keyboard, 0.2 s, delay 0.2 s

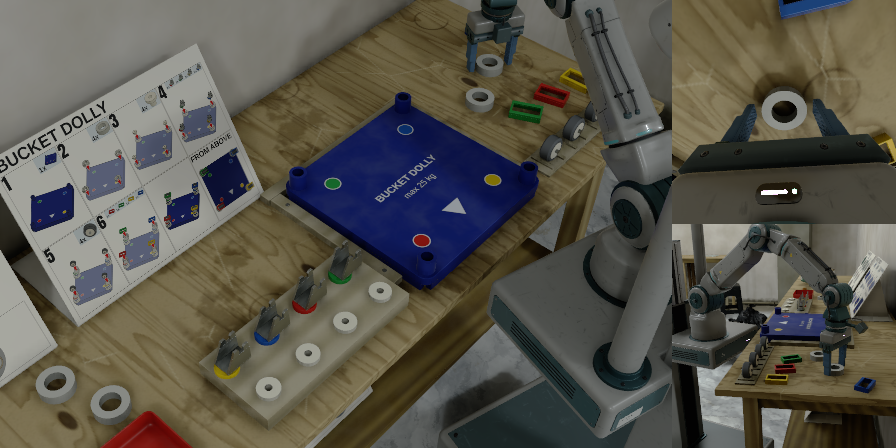R 339 1181 1618, 1 100 0, 95 -1 30, 76. Base. Camera 1200, 1 72 69, 100 -1 0

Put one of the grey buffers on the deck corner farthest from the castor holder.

> f1 x33
